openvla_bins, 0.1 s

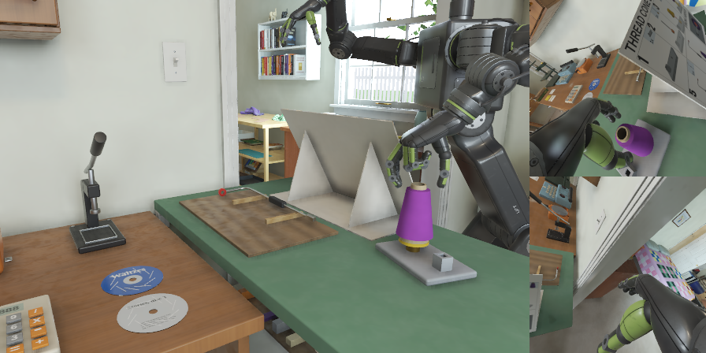R 121 -451 1347, 1 97 24, -100 -1 9, 96, tips 15 -12 123, 21 106 124, 4 106 125, -13 107 122, -28 104 102. L 301 7 783, 4 97 26, 96 3 -27, 63, tips 14 -8 125, 23 -86 125, 6 -86 126, -10 -41 65, -22 -40 58. Base. Camera 361, -1 -97 -24

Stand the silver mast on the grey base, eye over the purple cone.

128 128 128 128 128 128 255 128 128 128 128 128 128 128 128 128 128 128 128 128 128 128 127 124 126 130 115 121 167 128 128 128 128 128 128 128 128 128 128 128 128 128 128 128 128 128 128
